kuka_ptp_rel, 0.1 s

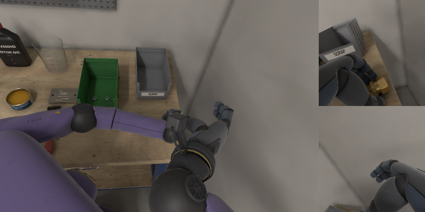R joints 116 44 -66 130 -118 92 -33, 456 -114 1338, 54 70 -47, 77 -63 -5, 83, tips 17 -11 104, 26 92 107, 7 92 107. L joints 77 -9 -86 47 27 -84 125, 647 -5 917, 32 -16 -93, -55 -83 -5, 37, tips 16 -15 106, 26 -67 107, 7 -67 107. Torso joints 361. Camera 210 -172 1669, 50 30 -81, 64 -76 11

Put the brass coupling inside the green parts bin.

L: GRIP(30.8)
L: SET_index({index_x 0.0, index_y 0.9, index_z 0.0})
L: SET_middle({middle_x 0.0, middle_y -2.5, middle_z 0.1})
